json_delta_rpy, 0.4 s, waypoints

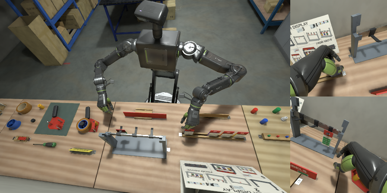R 505 -234 171, 20 36 -91, 95 17 27, 10, tips 15 29 124, 15 64 126, 6 43 74, -10 40 66, -22 39 60. L 500 256 177, 13 -39 -91, -96 -27 -3, 8, tips 15 -30 124, 15 -63 125, 6 -44 75, -10 -40 66, -21 -39 60. Base. Camera 854 229 1011, -50 -26 -83, -28 95 -13

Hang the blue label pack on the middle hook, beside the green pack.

{"right": {"position": {"x": 0.1, "y": 0.3, "z": 0.0}, "thumb": {"thumb_x": 0.1, "thumb_y": 0.4, "thumb_z": 0.4}, "index": {"index_x": -0.2, "index_y": 0.0, "index_z": 0.0}, "middle": {"middle_x": -0.1, "middle_y": 0.1, "middle_z": 0.2}, "ring": {"ring_x": -0.1, "ring_y": 0.0, "ring_z": -0.7}, "little": {"little_x": 0.4, "little_y": 0.0, "little_z": -0.4}}, "left": {"position": {"x": -8.9, "y": 74.3, "z": -29.2}, "rotation": {"roll": -0.2, "pitch": 0.8, "yaw": 0.0}, "grip": 0.09, "thumb": {"thumb_x": 0.1, "thumb_y": 0.5, "thumb_z": 0.0}, "index": {"index_x": -0.3, "index_y": -0.8, "index_z": 0.1}, "middle": {"middle_x": -0.1, "middle_y": 0.2, "middle_z": -0.1}, "ring": {"ring_x": 0.0, "ring_y": 0.1, "ring_z": 0.0}, "little": {"little_x": 0.4, "little_y": -0.5, "little_z": -0.4}}, "base": {"forward": -0.1, "left": 0.0, "turn_left": 0.0}}
